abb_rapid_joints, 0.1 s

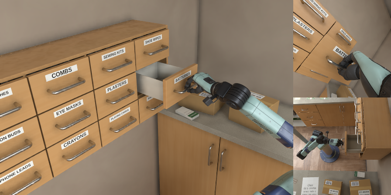R joints -25 -73 -42 110 -96 49 36, 114 -466 1257, 41 -63 -66, 36 -55 76, 0, tips 16 44 124, 24 51 124, 7 50 125, -10 43 56, -22 42 51. Camera 327 602 1785, -3 -89 -46, -100 5 -4
MoveAbsJ [-24.9,-73.0,-41.6,110.5,-95.8,49.3,36.1], vmax, fine, tool0;
g_MoveTo 0.0;
Set_thumb [15.6,43.7,123.7];
Set_index [24.0,50.6,123.8];
Set_middle [7.2,50.0,124.7];
Set_ring [-10.5,43.1,55.6];
Set_little [-22.1,41.9,50.9];

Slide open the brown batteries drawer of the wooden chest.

MoveAbsJ [-24.7,-72.8,-41.0,110.2,-95.2,49.6,35.8], vmax, fine, tool0;
g_MoveTo 0.4;
Set_thumb [15.6,49.6,121.7];
Set_index [22.5,48.1,122.8];
Set_middle [6.3,47.0,123.2];
Set_ring [-10.2,42.8,55.6];
Set_little [-21.5,41.1,51.2];
